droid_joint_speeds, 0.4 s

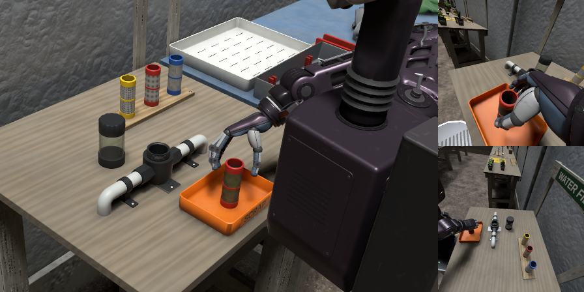R joints 100 71 -120 135 90 -27 26, 336 -95 93, -31 39 -87, 76 65 2, 64, tips 13 1 104, 18 77 105, 3 78 105, -11 73 103, -23 76 91. Torso joints 604. Camera -293 624 765, 57 -61 -55, -67 -73 11

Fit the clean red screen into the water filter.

[0.26, 0.08, 0.23, -0.10, -0.11, -0.22, 0.70, 0.22, 0.000, 0.000, 0.000, 0.000, 0.000, 0.000, 0.000, -0.003, -0.001, 0.000, 0.000, 0.000, -0.002, 0.005, 0.000, 0.000]
